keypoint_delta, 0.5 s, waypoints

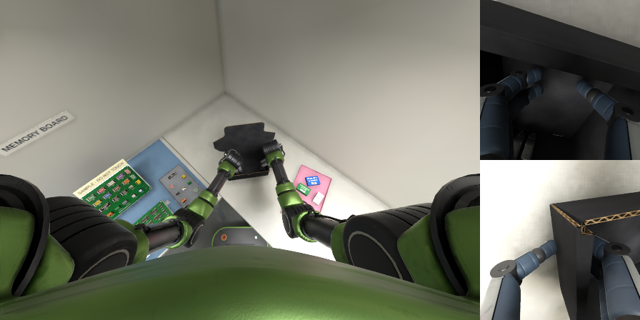R 157 916 421, -27 96 1, -95 -27 -15, 6, tips 0 -11 142, 12 12 144, -12 12 144. L -17 916 425, 18 98 3, -32 3 95, 42, tips 0 30 146, 12 -29 147, -12 -29 147. Base. Head 0 63. Camera 938, 0 89 45, 100 0 0

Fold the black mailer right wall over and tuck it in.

R500496500493498500505502502t500516493i500488496m500485494 L499511498497500506502499492t500506501i500496502m500500500 B500500500 E501500
